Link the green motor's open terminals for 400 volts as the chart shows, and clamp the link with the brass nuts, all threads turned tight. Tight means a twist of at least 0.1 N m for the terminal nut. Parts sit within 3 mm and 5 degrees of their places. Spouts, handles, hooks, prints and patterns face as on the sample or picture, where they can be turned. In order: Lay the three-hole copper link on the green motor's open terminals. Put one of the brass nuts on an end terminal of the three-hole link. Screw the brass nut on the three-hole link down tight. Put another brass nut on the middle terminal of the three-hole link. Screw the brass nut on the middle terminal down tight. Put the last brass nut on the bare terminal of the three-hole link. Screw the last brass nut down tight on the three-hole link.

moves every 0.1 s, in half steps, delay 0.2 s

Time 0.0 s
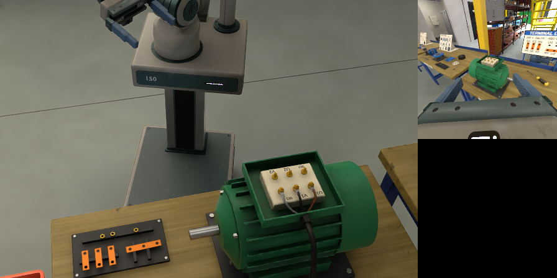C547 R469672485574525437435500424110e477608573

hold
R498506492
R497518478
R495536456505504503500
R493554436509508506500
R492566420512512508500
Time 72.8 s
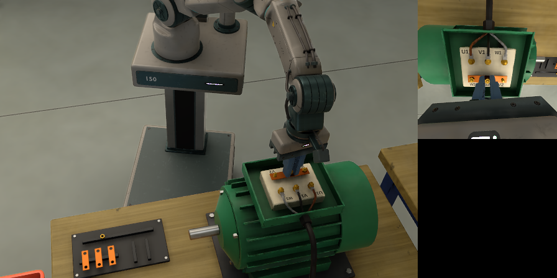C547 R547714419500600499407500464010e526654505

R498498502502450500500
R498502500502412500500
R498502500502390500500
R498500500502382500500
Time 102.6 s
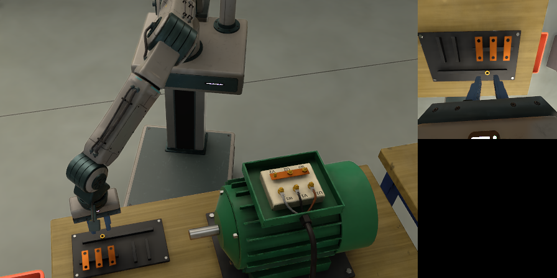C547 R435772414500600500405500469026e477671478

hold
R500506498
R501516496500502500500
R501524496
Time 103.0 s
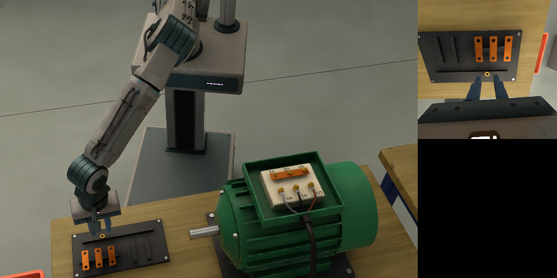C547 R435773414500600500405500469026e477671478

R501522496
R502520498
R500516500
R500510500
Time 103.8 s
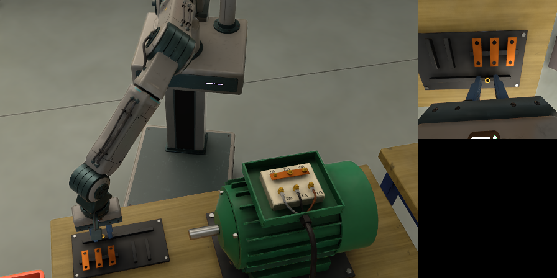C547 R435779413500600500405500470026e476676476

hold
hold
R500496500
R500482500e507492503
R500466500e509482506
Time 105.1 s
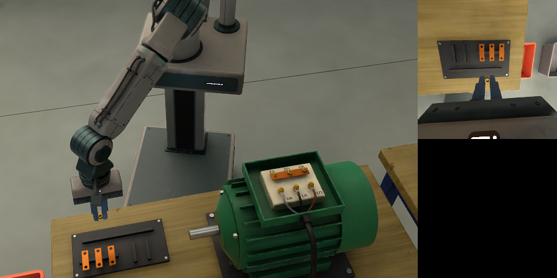C547 R437754413497599484405492469010e483654486

R541416500462494506500
R549418502462494506500
R562416501466494503500
R574418501473492499500
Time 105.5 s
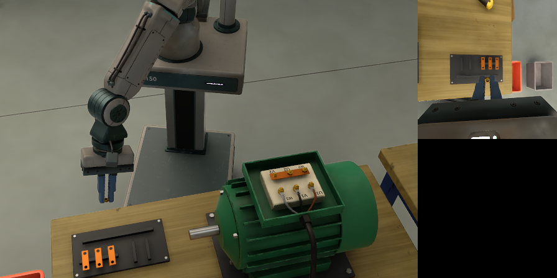C547 R444736414492590458407478470010e486635501

R586424501485490497500
R595432503493490495500
R603440503498492492500
R605450503502492491500
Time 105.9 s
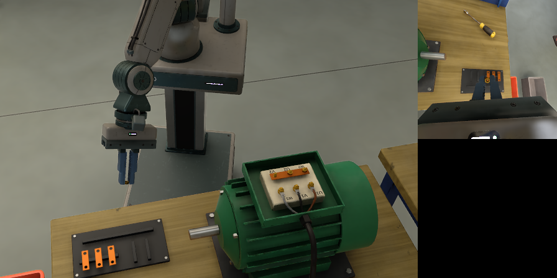C547 R458720414494581441409471470010e487623516

R607458502511492492500
R609468502519492494500
R607476502528492496500
R601482504535492499500
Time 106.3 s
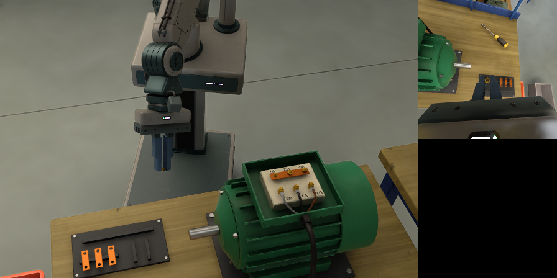C547 R479709415502582443410477464010e496621524

R595486505539494500500
R595492503539494502500
R595496503540494504500
R597500502538494506500
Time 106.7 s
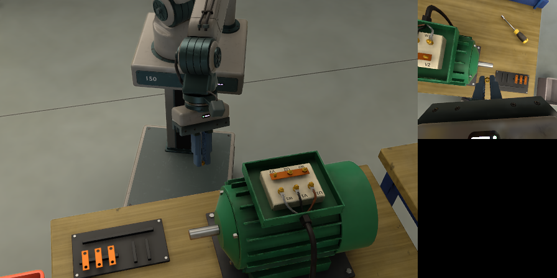C547 R500705416506593463412488455010e507626521

R601502504537496509500
R605506505532496508500
R599514504522498506500
R584522503513498503500
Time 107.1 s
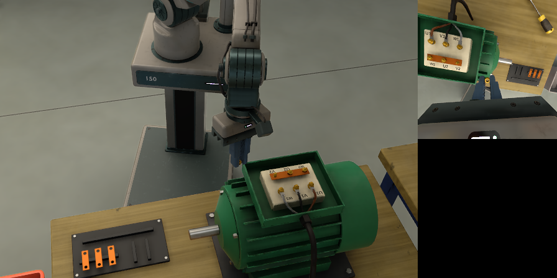C547 R520704417503599489414497449010e515639510

R556526503
R529528500
R508518500
hold
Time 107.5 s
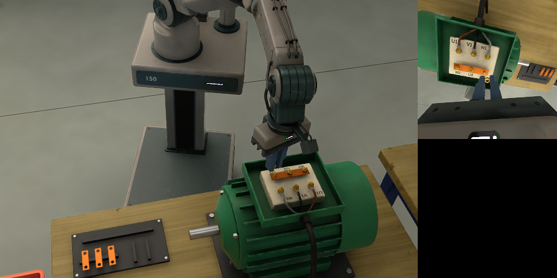C547 R537708417499600500415500448010e520650503

hold
hold
R500502500
R500506500
R500508500
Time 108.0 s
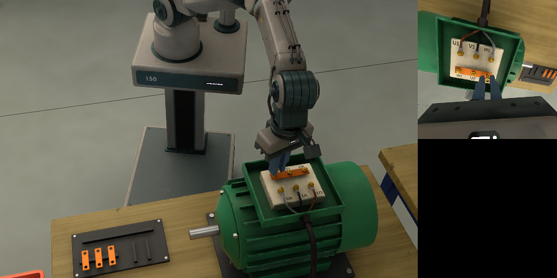C547 R539710417500600500415500448010e521651503

R500508500
R500508500
R500510500
R500510500
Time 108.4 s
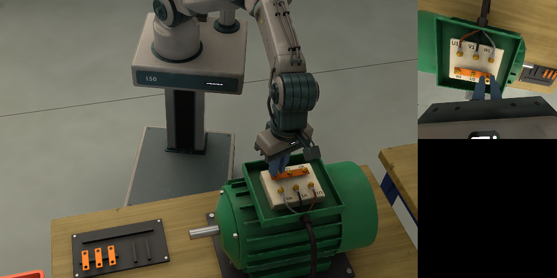C547 R539712417500600500415500448010e521651503

R500510500
R500506500
hold
hold
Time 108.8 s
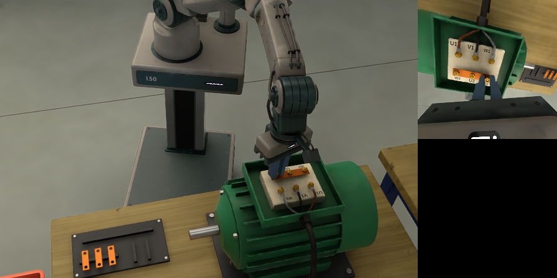C547 R539714417500600500415500448010e522651503

R500502500500498500510
R500502500500488500508
R500500500500452500500
R498498500502414500500e492494500
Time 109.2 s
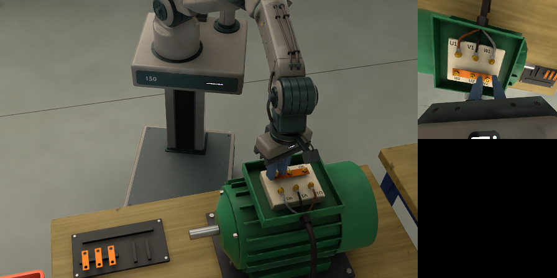C547 R539714417500600500415500447018e522651503

R496496501502390500500
R498496498502384500500
R498494500502382500500
R498496500502380500500
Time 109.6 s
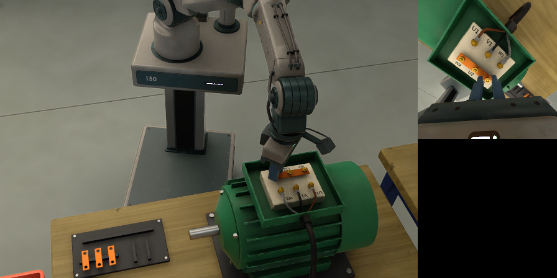C547 R539714417500600500461500408018e520650503

R500498500502380500500
R500500500502382500500
R500500500502382500500
R498500500502380502500
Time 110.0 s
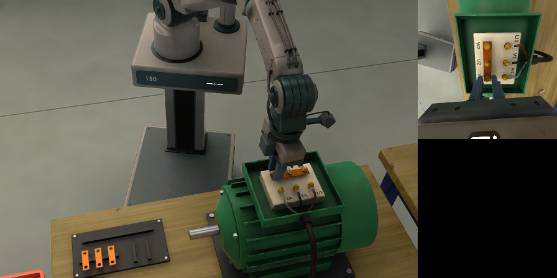C547 R539713418500600500542500409018e516648502

R498500500502380502500
R498500498504382499500
R500500498504382499500e486500493
R500500498502382500500
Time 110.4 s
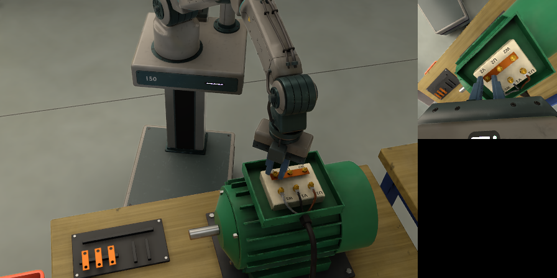C547 R539713418500600500596500471018e512646501

R500500502502380500500
R498500500502380502500
R498500498502382502500
R500500500502382500500
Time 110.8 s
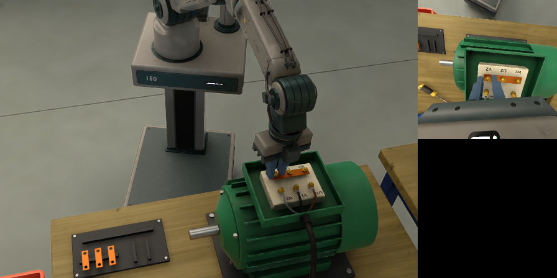C547 R538713418500600500586500552018e508646499

R500500500502382500500
R498500500502380500500
R500500500502380500500
R500500500502382500500
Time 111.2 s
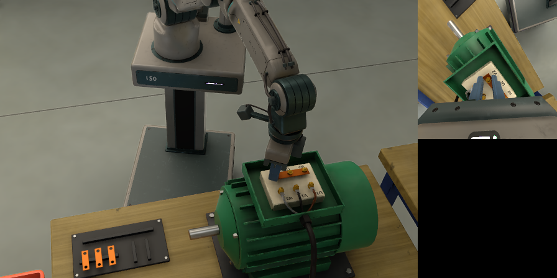C547 R538713417500600500519500598018e504645498

R500500500502382500500
R498500498502384502500
R498500498502404502500
R500500500502430500500
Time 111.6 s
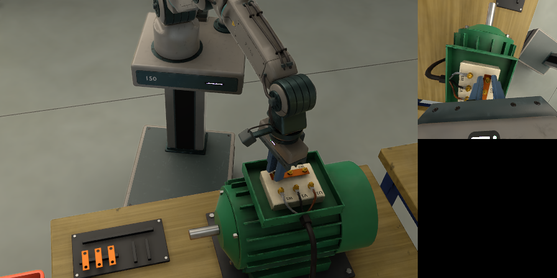C547 R539713418500600500440500580018e500645496

R500500502500462500500
R500500502
R500500500500498500500
R500500500500500500482
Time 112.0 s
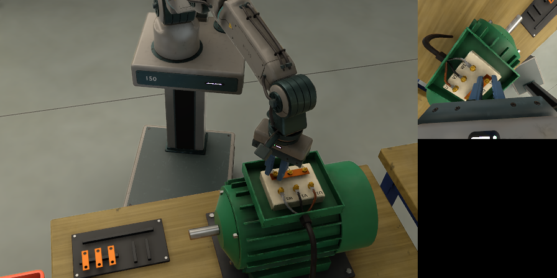C547 R538713418500600500412500548018e497646494

hold
hold
hold
hold
hold
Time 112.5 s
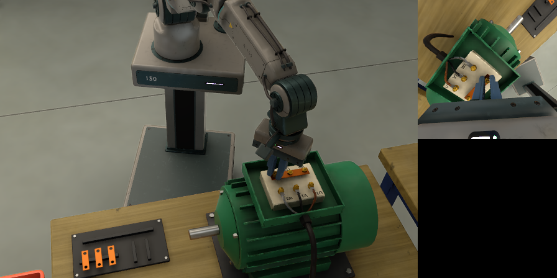C547 R539713417500600500412500548010e497646495

R498498500500544500500
R498498500500588500500
R500498500498610500500
R500498500496610501500
R502498500496612501500e525496513
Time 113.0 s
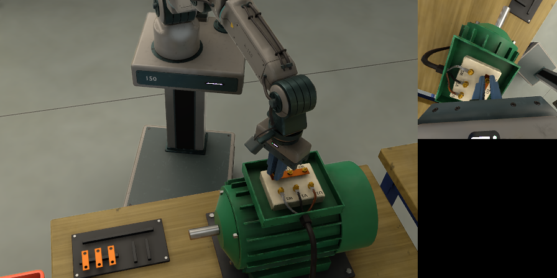C547 R538713418500600500436500577010e499646495

R502498498498612498500
R502498498498612498500
R502498498496612501500
R501498496496612501500
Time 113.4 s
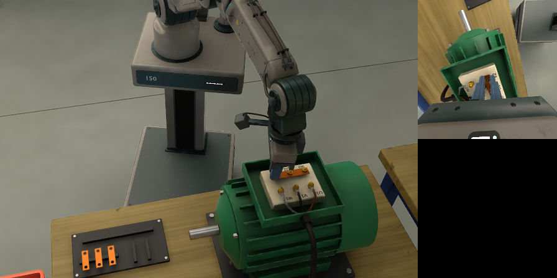C547 R538713418500600501509499600010e503645497

R503498495496612501500
R501498494496612499500
R501498494494610501500
R501498494494610501500
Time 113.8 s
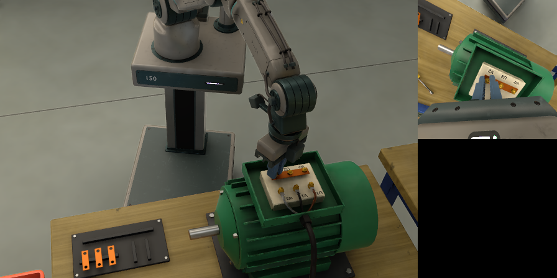C547 R538714418500600501577499563010e506646498

R501496494494612501500
R501496494494612501500
R499496494494612501500
R499496494494612501500e524506509
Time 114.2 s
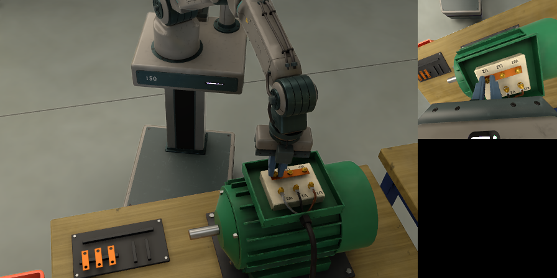C547 R539714418500600501600500491010e510646500

R497496495496612501500
R497496495496612501500
R497496495496612501500
R495496497496612501500
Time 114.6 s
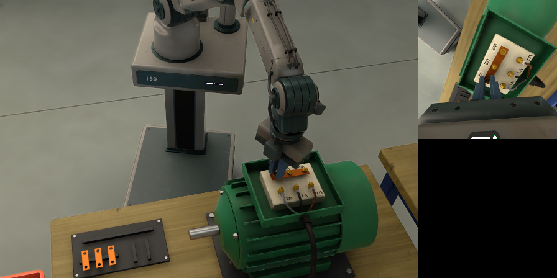C547 R539714418500600501564501423010e514647501

R495496497496612501500
R496496499496612503500
R496496499496612503500
R496496501496612503500
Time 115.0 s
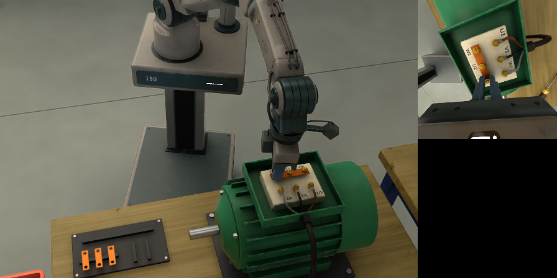C547 R539714417501600500491501400010e517649502

R496496501496612501500
R496496503498612500500e522512506
R496496503498604500500
R496496503498568502500
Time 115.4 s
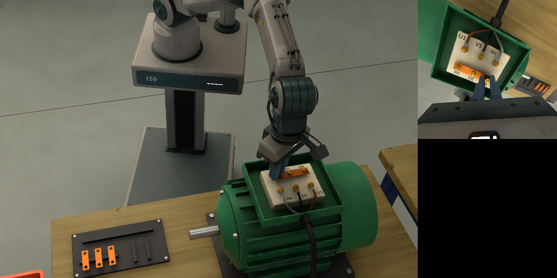C547 R539714417501600500423500436010e521650503

hold
hold
hold
R499496504502498500510
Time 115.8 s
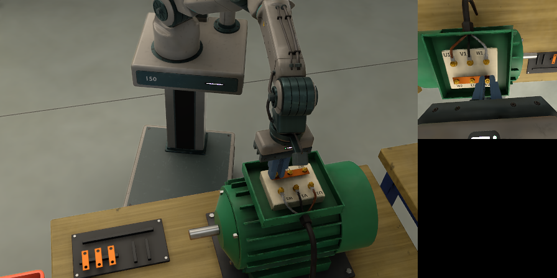C547 R539714417500600499404500472010e523652504

R499496504502488500508
R498496502502452500500
R498500500502412502500
R498500500502388500500
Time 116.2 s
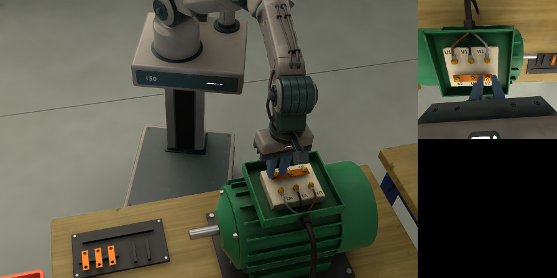C547 R539713417500600500406500466018e523652504

R498500500502382500500
R498500500502382500500
R500500500502382500500
R500500500502382500500
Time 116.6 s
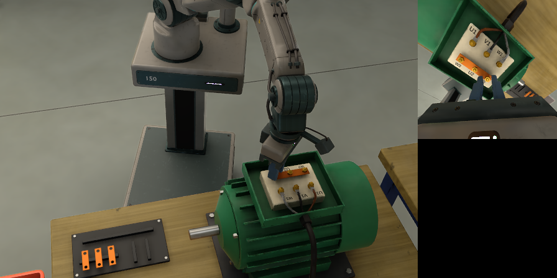C547 R538713418500600500456500410018e520650503

R498500500502380500500
R498500500502380500500e487494495
R500500500502382502500
R500500500502382502500
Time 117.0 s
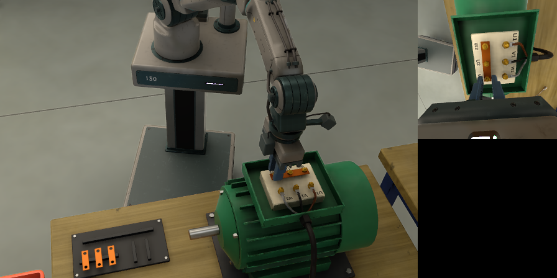C547 R538713418500600500538499407018e516647502

R498500500504382499500
R498500500504380499500
R498500500502380500500
R500498500502380500500
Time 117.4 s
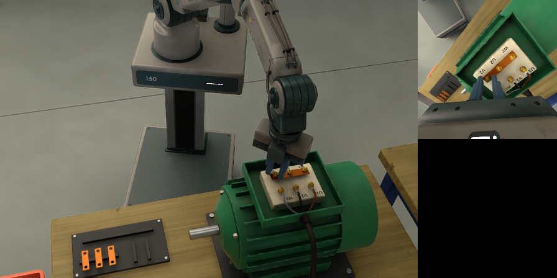C547 R538714418500600500594500465018e512646501

R500498500502382500500
R498500498502382502500
R500502500502382502500
R500500502502380500500
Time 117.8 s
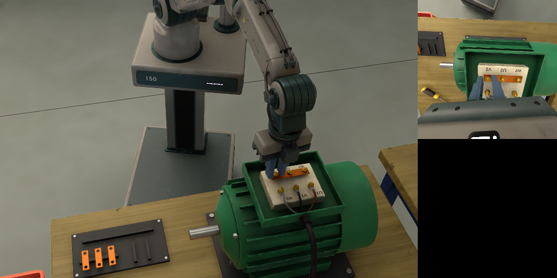C547 R538713418500600500588500547018e508645499

R498500500502380500500
R498498500502382500500
R500500500502382500500
R500500500502382500500e487500495
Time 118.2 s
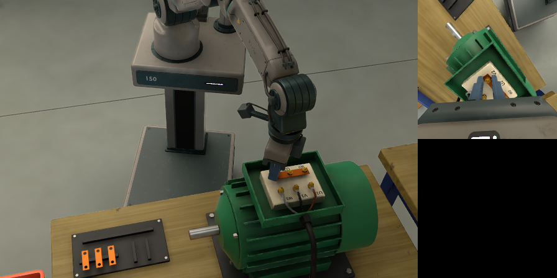C547 R538713418500600500524500597018e504645498

R500500500502384500500
R500500500502404502500
R500500500502430500500
R498500500500462500500
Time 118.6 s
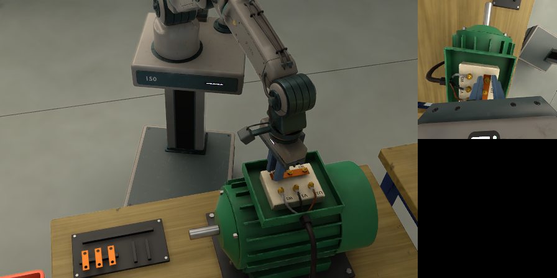C547 R539713418500600500446500584018e500645496

hold
R500500500500498500500
R502500500500500500482
R500500500
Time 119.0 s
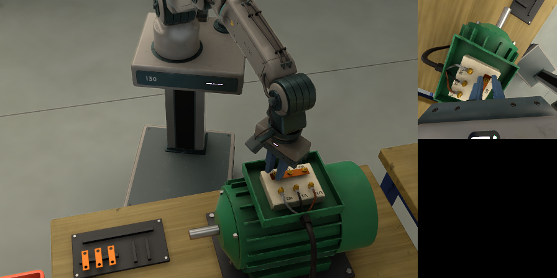C547 R538713418500600500427500569018e499645496

hold
hold
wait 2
R498498502500546500500
R498498500500590500500
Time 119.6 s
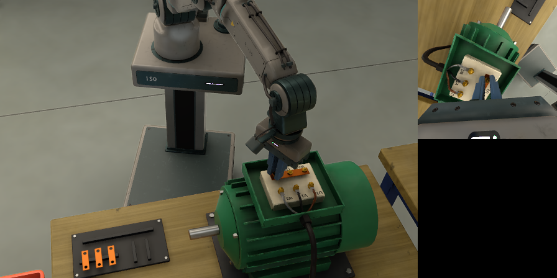C547 R539713418500600499427501569010e499645496

R500498500498614500500
R500498500498614500500
R500498500498614500500
R500498498498614500500
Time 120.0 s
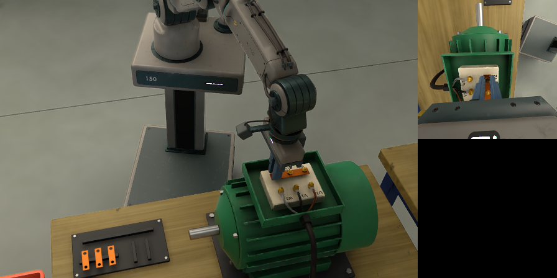C547 R539713418500600500479500598010e501645496

R502498498496614501500
R502498498496614501500
R502498498496614501500
R501498496496616499500
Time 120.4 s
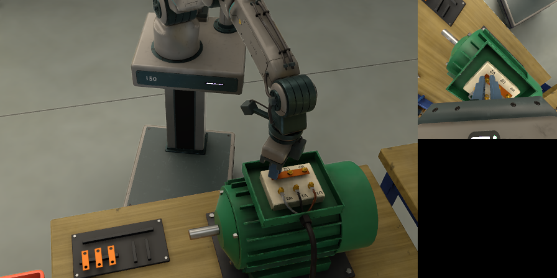C547 R539714418500600501555500583010e505646498

R499498496496616499500
R499498496496614501500e525502511
R499498496496614501500
R499498496496614503500
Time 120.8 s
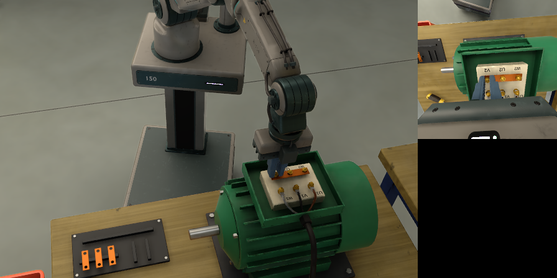C547 R539714418501600501598499517010e508646499

R499498496496614501500
R497498496496614501500
R497498496496616501500
R497498496496616501500
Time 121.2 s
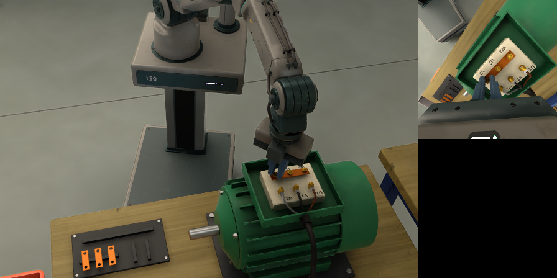C547 R539714418501600501581500442010e513647501

R497498496496614503500
R497498496496614503500
R496498499496614501500
R496498499496614501500
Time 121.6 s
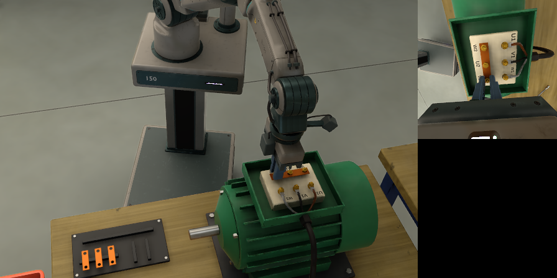C547 R539714418500600501514500401010e516648502

R496498499496614501500
R496498501498616500500e524516505
R498498500498616500500
R498498500498608502500
